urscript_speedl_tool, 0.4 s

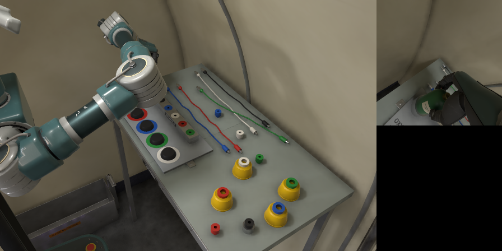R -159 652 1031, 0 100 0, 69 0 73, 43, tips 15 18 124, 23 74 125, 6 77 126, -10 43 56, -22 41 51. Base. Camera 794, 0 67 74, 100 0 0

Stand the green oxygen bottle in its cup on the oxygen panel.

speedl(in_tool([0.001, 0.000, 0.056, 0.00, 0.00, 0.00]), a=5)
rq_move(181)
set_thumb([0.000, 0.000, 0.000])
set_index([0.000, 0.000, 0.000])
set_middle([0.000, 0.000, 0.000])
set_ring([0.000, 0.000, 0.000])
set_little([0.000, 0.000, 0.000])
set_base([0.000, 0.000, 0.000])
